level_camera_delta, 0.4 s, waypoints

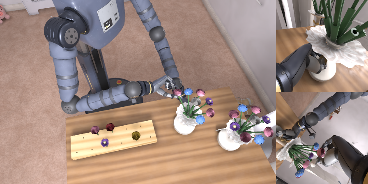R 173 805 465, 90 27 -34, 31 13 94, 19, tips 15 22 124, 15 68 125, 7 45 63, -10 43 56, -22 42 51. L 261 1053 417, -20 64 -74, -96 0 26, 9, tips 14 -28 124, 16 -60 125, 7 -46 62, -10 -43 56, -22 -42 51. Base. Camera 1095, -1 86 50, 100 1 0

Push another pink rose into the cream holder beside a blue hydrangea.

R501504499500500500485t502509499i501491498m500500500r500500500l500499501 L500499500500500500491t505480493i503519493m500500500r500500500l501501501 B500500500
